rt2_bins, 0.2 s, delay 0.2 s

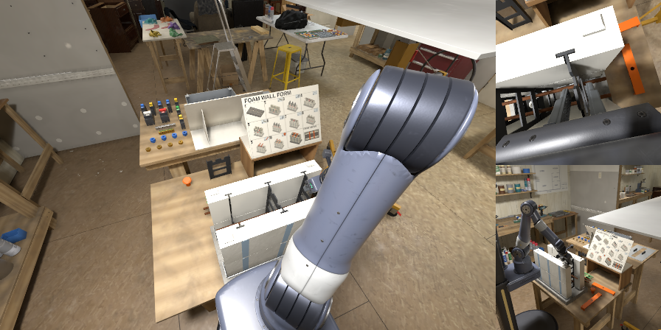R 350 -253 322, 46 1 -89, 2 -100 0, 29. Base. Head -20 47. Camera 15 125 920, 64 -24 -73, -35 -94 0

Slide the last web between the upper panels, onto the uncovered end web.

0 129 131 146 128 130 128 189 128 128 128 128 128
